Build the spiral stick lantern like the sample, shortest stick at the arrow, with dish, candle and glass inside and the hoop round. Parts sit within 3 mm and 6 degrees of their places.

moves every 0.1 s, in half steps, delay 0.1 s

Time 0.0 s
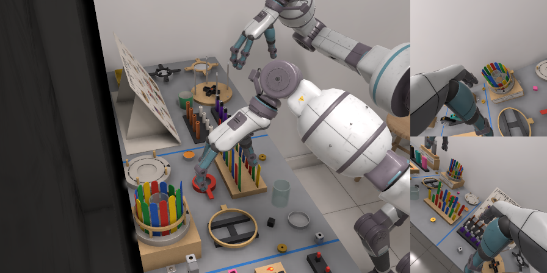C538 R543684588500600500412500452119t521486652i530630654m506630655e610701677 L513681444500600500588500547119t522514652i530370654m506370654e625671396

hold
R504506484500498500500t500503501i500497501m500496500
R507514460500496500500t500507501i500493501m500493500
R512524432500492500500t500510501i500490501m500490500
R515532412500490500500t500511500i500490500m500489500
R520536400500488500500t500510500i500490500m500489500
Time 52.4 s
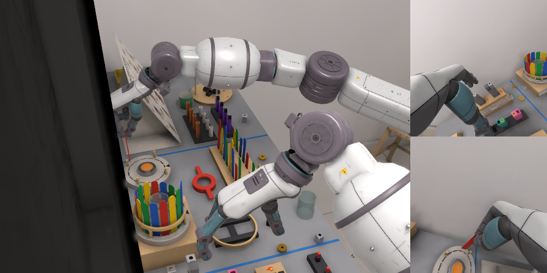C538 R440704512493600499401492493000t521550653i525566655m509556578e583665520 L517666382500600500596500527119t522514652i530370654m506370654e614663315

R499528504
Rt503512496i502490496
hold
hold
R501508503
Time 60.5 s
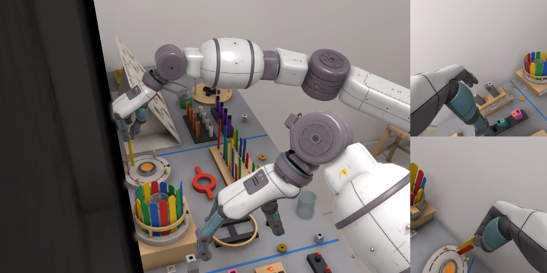C538 R443704507482598509412488454000t521546653i525563655m509555578e586666527 L517666382500600500596500527119t522514652i530370654m506370654e614663315

R500524504
hold
hold
hold
R496508499
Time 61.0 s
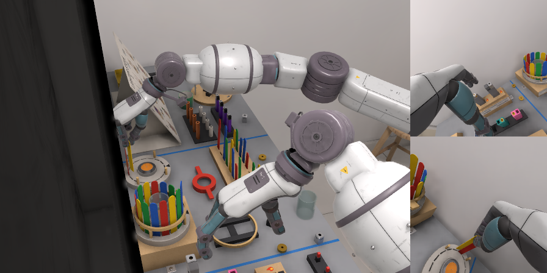C538 R443707507481598509412487455000t521546653i525563655m509555578e586667528 L517666382500600500596500527119t522514652i530370654m506370654e614663315

R492518499
R494526500
R496524499
R498522499
R499518497
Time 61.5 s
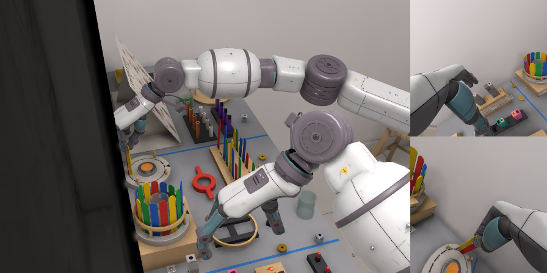C538 R441712507481598509412487455000t521546653i525563655m509555578e585669528 L517666382500600500596500527119t522514652i530370654m506370654e614663315

R497518497
R495518496
hold
R498504499
Rt503513496
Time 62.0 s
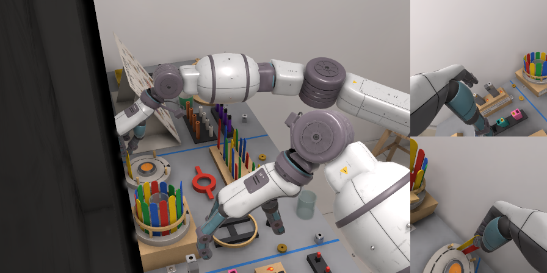C538 R441716506481598509412487455000t521546653i525563655m509555578e585671527 L517666382500600500596500527119t522514652i530370654m506370654e614663315

hold
R502500501t502510497i501493498
R501506503t500503499i500498499
R503510503t500499500i500501500
R503510503
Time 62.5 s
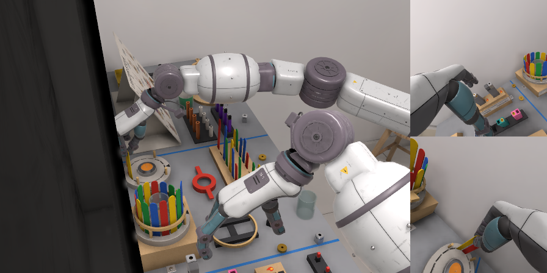C538 R441717507481598509412487455000t521544653i525562654m509555578e585671528 L517666382500600500596500527119t522514652i530370654m506370654e614663315

R503508503
Rt500500499i499503501
Rt500498499i499506501
R500498500t500495500i498512501m500499504
R500492500t501491500i498519500m500500507
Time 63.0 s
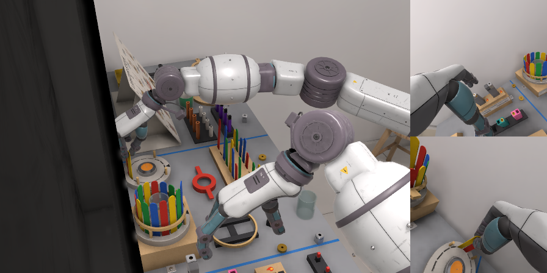C538 R441718507481598509412487455000t521542653i525564655m509555579e586672529 L517666382500600500596500527119t522514652i530370654m506370654e614663315

R500474500i498516500m500500507
R504458501t500497500i499506500m500500504
R522452504500502500500t500501500i500499500m500498505
R548460510500506500500t500503500m500499506
R579474518500512500500t500503500m500500506
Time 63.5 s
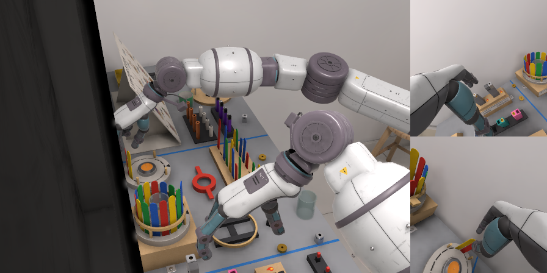C538 R444710507481598509411487455010t521536653i523579655m509554588e587668530 L517666382500600500596500527119t522514652i530370654m506370654e614663315

R603484523500516500500t500503500m500500503
R615490524500516500500m500501502e592488609
R615492524501516498500t500501500e592504599
R615492524499518497500
R613492523500518496500
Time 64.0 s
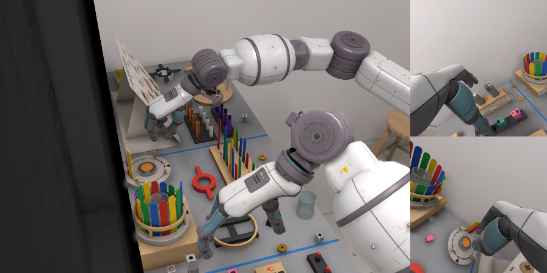C538 R473706513482598512406486469007t522539653i523578655m509555593e612664560 L517666382500600500596500527119t522514652i530370654m506370654e614662315

R615492524500516496500
R615492524501516496500
R615492526501518496500
R613492525501518496500
R607496523500516496500
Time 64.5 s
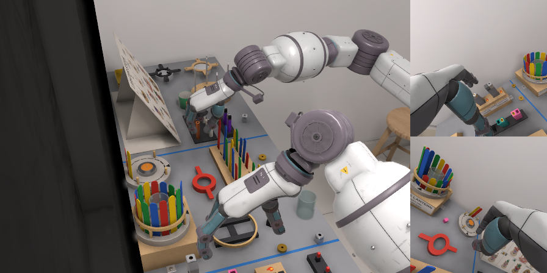C538 R502704519484598515402487484007t522539653i523578655m509555593e633672576 L517666382500600500596500527119t522514652i530370654m506370654e614663315

R597506521501514496500
R569522516501510496500
R538536508501506496500
R511530504
hold
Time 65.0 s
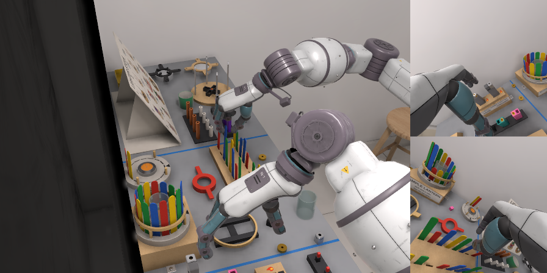C538 R518708522486598516401488491007t522539653i523578655m509555593e643681581 L517666382500600500596500527119t522514652i530370654m506370654e614663315

hold
hold
hold
hold
R500514500t500503500i501496500
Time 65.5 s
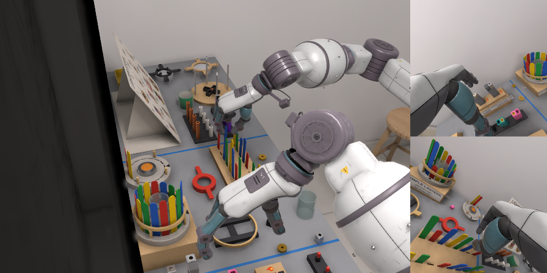C538 R518709522487598516401488491007t522539653i523578655m509555593e643681581 L517666382500600500596500527119t522514652i530370654m506370654e614662315

R500526500t500504500i501494500
R500536500t500504500
R500536500t500504500i501494500
R500528500t499504500i500494500
R500518500t499504500i500494500
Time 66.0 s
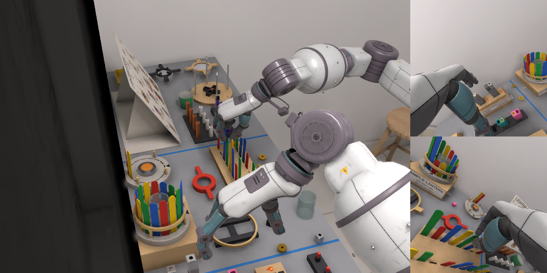C538 R518717522487598516401489491000t522544653i525570655m509555593e644683582 L517666382500600500596500527119t522514652i530370654m506370654e614663315

Rt500504500i501495500
R500502500t500504500i500497500
R500486500t500501500
R500470500t501504498i501494498m500500499
R500460500t501508497i502489497m500499496
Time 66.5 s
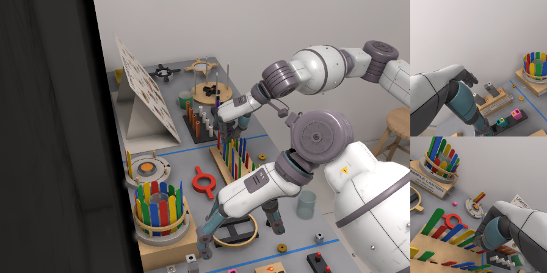C538 R518715522487598516401489491000t521547653i525566655m509555593e643683582 L517666382500600500596500527119t522514652i530370654m506370654e614663315

R499454497t501511496i502487495
R491442496500496500500i502488496m500500496e487486495
R475432492500492500500t502511496m500500496
R448438486498484499500m500500496
R420448479500474500500m500500496
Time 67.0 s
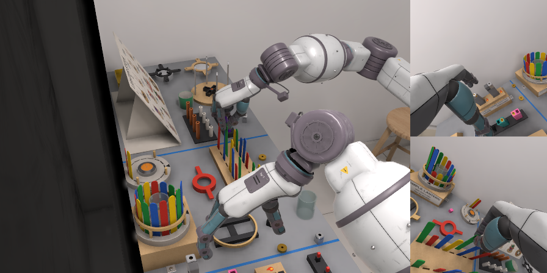C538 R512700521486598515402488486000t521548653i525564655m509554586e638677579 L517666383500600500596500527119t522514652i530370654m506370654e614663315

R401472474499468502500
R393492471499466502500m500500496
R389502471497466501500e427460446
R389502471497464501500m500500496e423472440
R391504472499464504500
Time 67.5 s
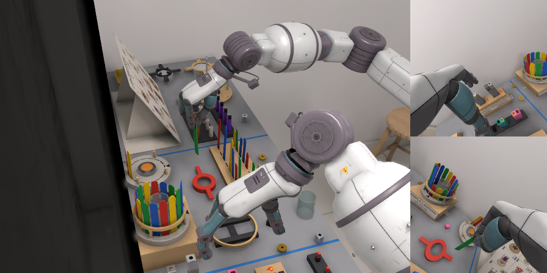C538 R486697514483598510410489458000t521548652i525564655m509554581e620664566 L517666382500600500596500527119t522514652i530370654m506370654e614663315

R391504472499466504500
R391502472499466504500m500502499
R391502472499466502500
R403504475499470502500
R418504479499474504500
